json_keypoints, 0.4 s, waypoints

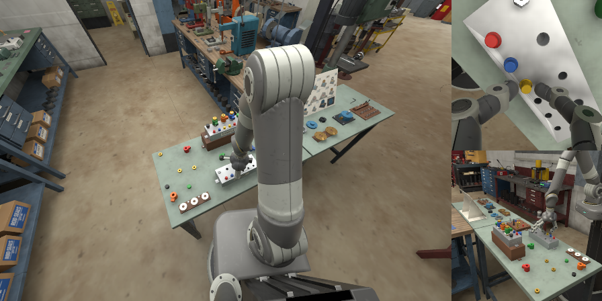R 432 39 82, 4 -1 -100, 97 -23 4, 21, tips 0 -23 176, 30 122 159, 0 21 178, -30 122 159. Base. Camera 13 150 866, 59 -6 -81, -9 -100 0
{"arm": {"points": [426.9, 40.3, 202.1, 412.4, 43.9, 81.4, 452.0, 34.7, 83.2], "thumb": [0.0, -23.2, 176.0], "index": [30.3, 121.6, 159.2], "middle": [0.0, 20.8, 178.4], "ring": [-30.3, 121.9, 159.2]}, "base": [0.0, 0.0, 0.000]}

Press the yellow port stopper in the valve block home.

{"arm": {"points": [422.3, 41.0, 215.8, 407.6, 44.6, 95.0, 447.3, 35.4, 96.8], "thumb": [0.0, -23.4, 176.0], "index": [30.3, 124.6, 157.3], "middle": [0.0, 21.0, 178.3], "ring": [-30.3, 125.0, 157.2]}, "base": [-0.1, 0.0, 0.000]}
